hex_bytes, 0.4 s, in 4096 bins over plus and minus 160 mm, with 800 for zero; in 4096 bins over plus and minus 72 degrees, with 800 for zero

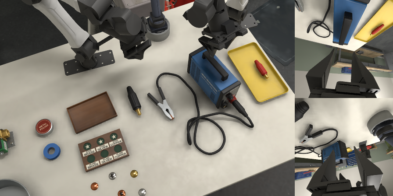R -76 827 608, 59 79 16, -15 -9 99, 53. L 175 761 553, 32 85 -42, 84 -5 54, 50. Camera 971, -5 89 46, 100 6 0

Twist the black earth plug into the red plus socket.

done
